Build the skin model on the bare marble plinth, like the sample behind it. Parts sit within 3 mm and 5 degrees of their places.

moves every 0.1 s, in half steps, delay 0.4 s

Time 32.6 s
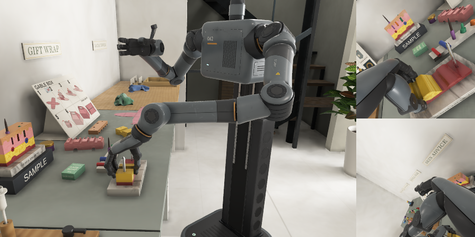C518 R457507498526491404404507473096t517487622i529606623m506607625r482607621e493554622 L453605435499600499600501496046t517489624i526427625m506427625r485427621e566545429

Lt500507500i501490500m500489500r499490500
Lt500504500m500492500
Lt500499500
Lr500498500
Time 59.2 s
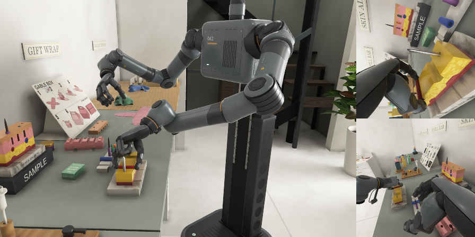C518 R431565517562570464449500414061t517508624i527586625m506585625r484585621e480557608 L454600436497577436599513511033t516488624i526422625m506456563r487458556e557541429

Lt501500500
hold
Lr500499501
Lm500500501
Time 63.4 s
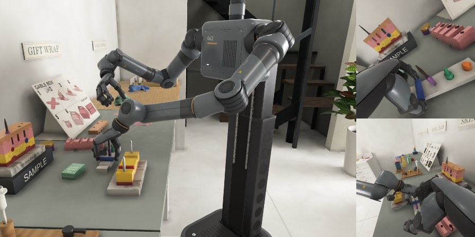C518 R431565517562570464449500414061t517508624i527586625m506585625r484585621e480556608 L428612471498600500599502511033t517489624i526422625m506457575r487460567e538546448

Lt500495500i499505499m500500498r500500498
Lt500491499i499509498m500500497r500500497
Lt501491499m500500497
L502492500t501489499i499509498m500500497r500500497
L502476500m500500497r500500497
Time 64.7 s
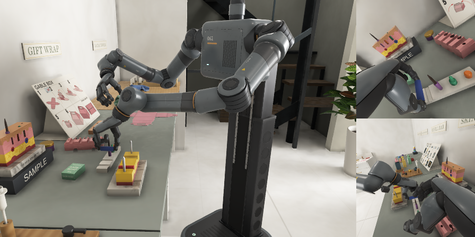C518 R430565517562570464449500414061t517508624i527586625m506585625r484585621e480556608 L429598470498600500599502511029t516487623i526426625m506457568r487460560e539543444

L578476448500498498500t502490499m500499499r500499499
L578500448500496498500
L560524460
L532544478e536508494
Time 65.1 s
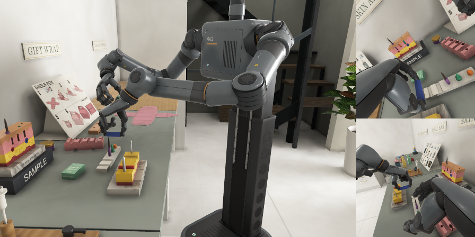C518 R430565517562570464449500414061t517508624i527586625m506585625r484585621e480557608 L440582463497600500599503513029t516487623i526426625m506456564r487459557e548539433

L510552494e514512504
L502550500e506514508
L500536500
L500518500500498500500
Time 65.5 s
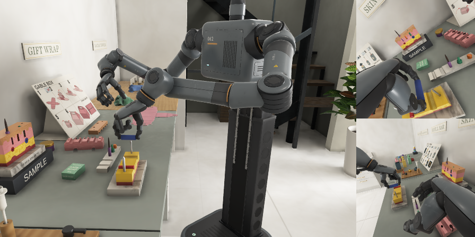C518 R431564517562570464449500414061t517508624i527586625m506585625r484585621e480557608 L454585454498600500599502515030t516487623i526426625m506456564r487458557e564539425

hold
hold
L500498500
hold
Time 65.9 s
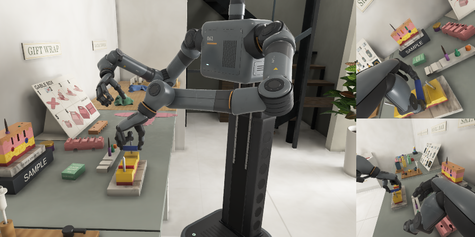C518 R430565517562570464449500414061t517508624i527586625m506585625r484585621e480557608 L454593453499600500599501515030t516487623i526426625m506456564r487458557e565541427

L500500500
L500512500
L498524500500500502500
L498526500
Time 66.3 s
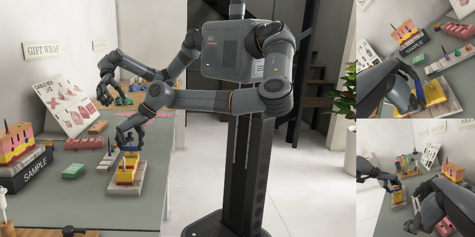C518 R431565517562570464449500414061t517508624i527586625m506585625r484585621e480557608 L454593454499600500599501516030t516487623i526426625m506456564r487458557e565541427

L500524498
L500522500
L500520500t502493500i499507499
Lt501498500i500503500
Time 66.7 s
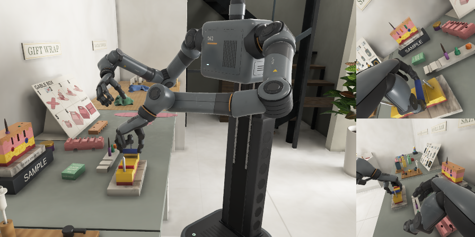C518 R431565517562570464449500414061t517508624i527586625m506585625r484585621e480557608 L454597453498600500599502516030t516487623i526426625m506456564r487458557e565543428

Lt500501500i500499500
L500500500i500499500
Lt499502500i500498500
Lt500502500i500498500
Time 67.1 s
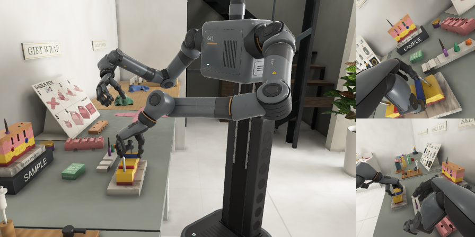C518 R431565517562570464449500414061t517508624i527586625m506585625r484585621e480557608 L454600453498600500599502516030t517487623i526426625m506456564r487458557e565544429

Lt500505500i501493500m500500502r500501502
Li501492500m500500506r500501505
Lt500502500m500501507r500502506
Lm500501507r500501506
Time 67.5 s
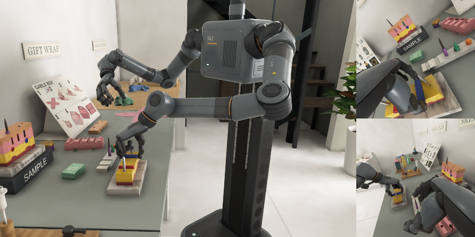C518 R431565517562570464449500414061t517508624i527586625m506585625r484585621e480557608 L454601453498600500599502516033t516489623i526424625m506456564r487458557e565545429

Lt500499500m500500505r500501505
Lm500500504
Lr500500502
hold
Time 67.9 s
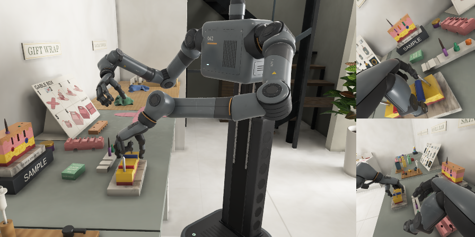C518 R431565517562570464449500414061t517508624i527586625m506585625r484585621e480557608 L454601453498600500599502516040t516493623i527416625m506457571r487460563e565545429

hold
R476494496504492508500t500498500i500502500m500503500r500503500 L502474500
R450490490508482518500 L502448500
R426494484514472528500m500502500 L502424498502500500500
R412506482516466538500 L508412492506498500500e508460472
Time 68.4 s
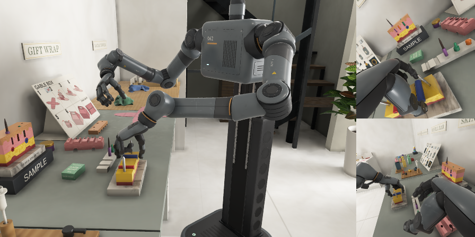C518 R431565517562570464449500414061t517508624i527586625m506585625r484585621e480557608 L454601453498600500599502516040t517492623i527416625m506457575r487460566e565545429

R408520482514462544500 L524408480514498502500
R414536482512460548500 L542408468520500502500
R426554484510460550500 L560420458526500502500
R438570486506460550500 L572434450530498504500
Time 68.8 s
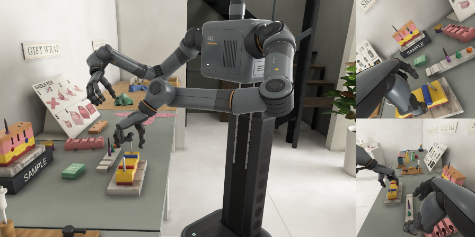C518 R416565515552583481466500406065t517506624i527587625m506588625r484588621e466548598 L455586453497600502599502517040t517492623i527416625m506457575r487460566e566539425

R456586490502462548500 L578452442532498504500
R470596494498466544500 L584464438534498504500
R484598498498476530500 L586474436534498506500
R494590500498486518500 L588484436536498506500
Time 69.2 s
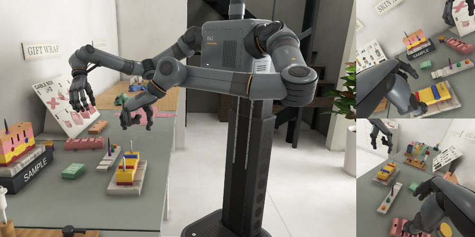C518 R398576512524597499496500400065t517506624i527587625m506588625r484588621e457541586 L466569445495598519598502518040t517492623i527416625m506457575r487460566e581530418

R498572500 L584494438538498506500
R500554500 L576500442538498506500
R500530500 L564506448536498506500
L554508456534498506500
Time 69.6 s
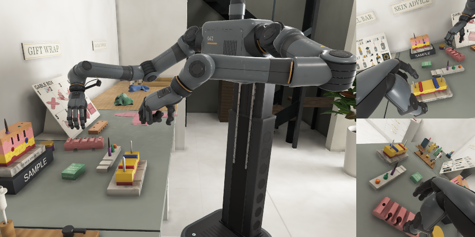C518 R393596512502600500515500401065t517506624i527587625m506588625r484588621e459545583 L484563433490590543598501520040t517492623i527416625m506457575r487460566e603518418

L542510468526498504500
L530510480518498502500
L516506488
L504502496
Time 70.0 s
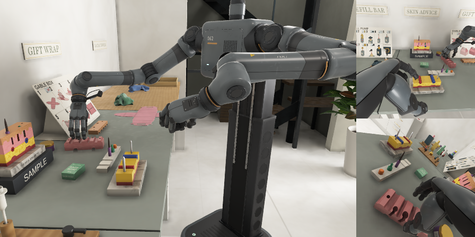C518 R393604512501600500516500401065t517506624i527587625m506588625r484588621e460546581 L497563424486577562598501521040t517492623i527416625m506457575r487460566e613515420

hold
hold
R502520500
R504538500
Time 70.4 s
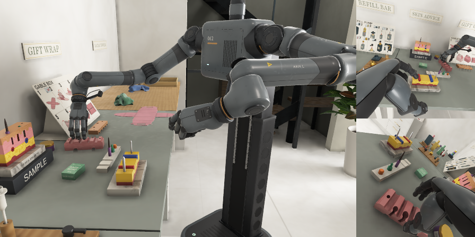C518 R393603512500600500515500401065t517506624i527587625m506588625r484588621e460546581 L502564420483570570597500523040t517492623i527416625m506457575r487460566e616518423

R504546500500498498500
R500540498
R500538498
R500532500
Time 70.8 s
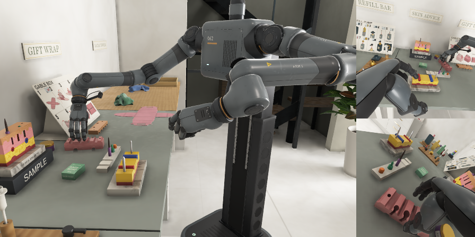C518 R394606512501600500515500401065t517506624i527587625m506588625r484588621e460546581 L502564420484570570597500523040t517492623i527416625m506457575r487460566e616518423

R502520500
hold
hold
hold
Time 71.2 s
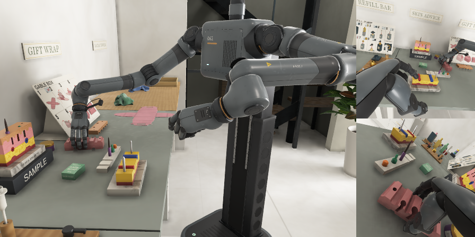C518 R394616512502600500516500401065t517506624i527587625m506588625r484588621e460547576 L502564420484570570597500523040t517492623i527416625m506457575r487460566e616518423

Rt500502500i500499500m500497500r500497500
Rt500504500i500496500m500495500r500495500
Rt500504500m500495500
Rt500504500i500496500m500495500r500495500
Rt500504500i500496500m500495500r500495500
Rt500504500i500496500m500495500r500495500
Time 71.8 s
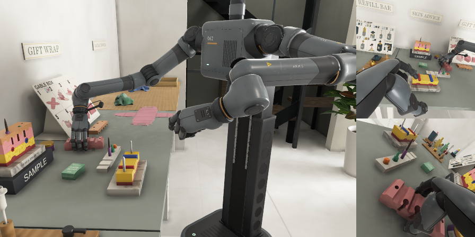C518 R394617512501600500516500401065t517506624i527587625m506587625r484588621e460548576 L502564420484570570597500523040t517492623i527416625m506457575r487460566e616518423

Rt500504500i500495500m500495500r500495500
Rt500504500i500495500m500495500r500495500
Rt500499500i500495500m500498500r500495500
Ri499494500m500501500r500501500
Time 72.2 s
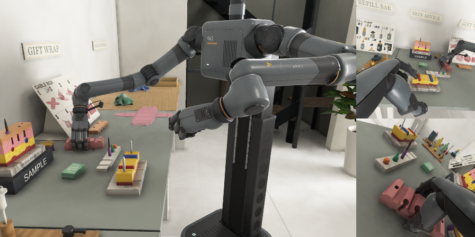C518 R394617512501600500516500401054t517511624i527582625m506581625r484581621e460548576 L502564420484570570597500523040t517492623i527416625m506457575r487460566e616518423

Rt500507499i500496499m500498499r500499500
Rt501521497i499491498m500494499r500497500
Rt503533493i499485497m500491498r500496499
Rt503534492i499483496m500491498r500495499
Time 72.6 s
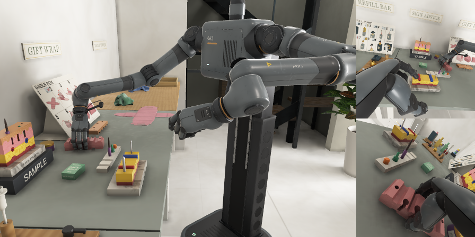C518 R394617512501600500516500401048t517513624i526577625m506577625r485576621e460548576 L502564420484570570597500523040t517492623i527416625m506457575r487460566e616518423

R500496500t503535491i499481495m500489497
R500482500t503534491
R500462498
R506438494500506502500i499482496
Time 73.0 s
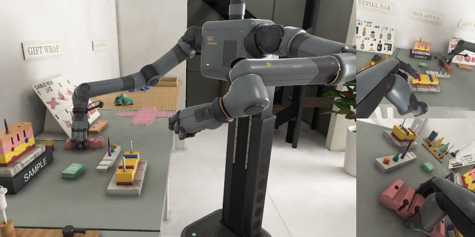C518 R394617512501600500516500401045t517515623i526575625m506576624r485576621e461548576 L502564420484570570597500523040t517492623i527416625m506457575r487460566e616518423

R516422486500512500500
R530414470500522500500
R542416454500532500500
R554428442500536500500
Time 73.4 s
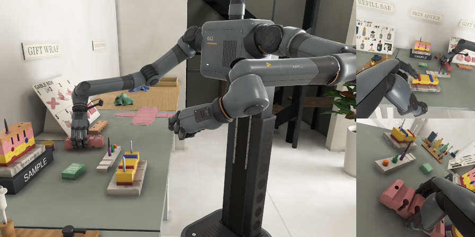C518 R394613512501600500516500401044t516515624i526575624m506575624r485575621e460547578 L502564420484570570597500523040t517492623i527416625m506457575r487460566e616518423

R560438434500538500500
R564448430498540500500
R568456428498542500500
R570464426500542498500
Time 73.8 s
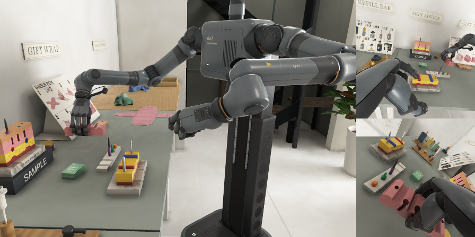C518 R399596506501600501500501400044t516515624i526575625m506575624r485575621e463550586 L502564420484570570597500523040t517492623i527416625m506457575r487460566e616518423

R572468422500542498500
R572474422500542500500
R572480422500544500500
R570484422500548500500
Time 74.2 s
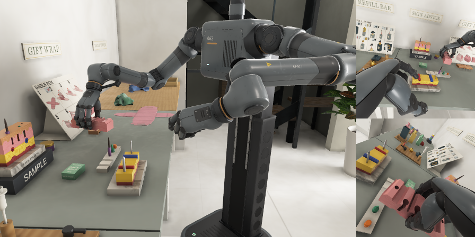C518 R414584489500600500467500405044t516515624i526575625m506575624r485575621e469556582 L502564420484570570597500523040t517492623i527416625m506457575r487460566e616518423

R572486420498550500500
R574492422500552502500
R572494424500556502500e514486414
R568496428500560500500e494466418
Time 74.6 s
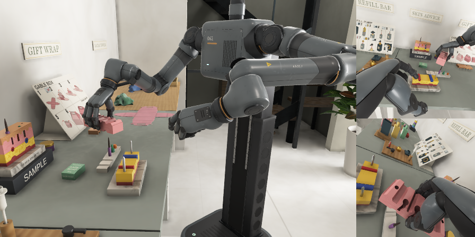C518 R427580475501600501443501418044t516515624i526575625m506575624r485575621e472560573 L502564420484570570597500523040t517492623i527416625m506457575r487460566e616518423

R558500436498562500500e488454418
R544506450498562500500e496454422
R532508464500558500500e514464428
R520514480500542500500 Le498496498
